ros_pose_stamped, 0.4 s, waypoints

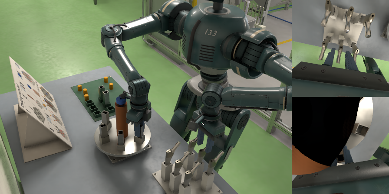R 422 23 102, 0 0 -100, -91 -40 0, 19. L 326 275 168, 1 0 -100, -11 -99 0, 33. Base. Camera 945 751 895, -50 -65 -57, -80 60 1
right_pose: {position: {x: 0.4218, y: 0.0227, z: 0.1017}, orientation: {x: -0.838, y: 0.546, z: 0.000, w: 0.001}}
right_gripper: {position: 0.0194}
left_pose: {position: {x: 0.3263, y: 0.2747, z: 0.1680}, orientation: {x: -0.999, y: 0.053, z: -0.005, w: 0.002}}
left_gripper: {position: 0.0328}
base: {forward: 0.0000, left: 0.0000, turn_left: 0.000}

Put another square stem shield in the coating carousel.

right_pose: {position: {x: 0.4218, y: 0.0216, z: 0.1054}, orientation: {x: -0.842, y: 0.540, z: -0.001, w: 0.000}}
right_gripper: {position: 0.0324}
left_pose: {position: {x: 0.3265, y: 0.2744, z: 0.1679}, orientation: {x: -0.999, y: 0.046, z: -0.004, w: 0.002}}
base: {forward: 0.0002, left: 0.0000, turn_left: 0.000}
